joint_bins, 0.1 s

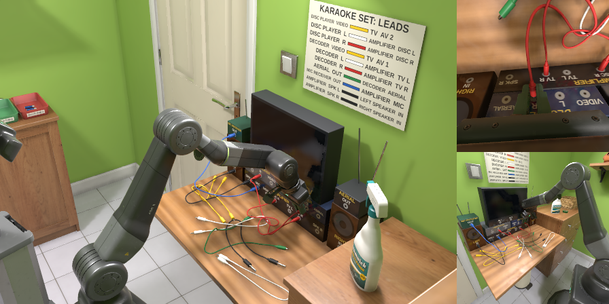R joints 15 44 69 0 43 0, 691 -235 903, 41 -11 -91, 25 97 0, 10. Torso joints 365. Base. Camera -393 -850 1822, 66 57 -49, 65 -76 -1

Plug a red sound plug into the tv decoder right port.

128 128 127 128 128 128 0 128 128 128 128
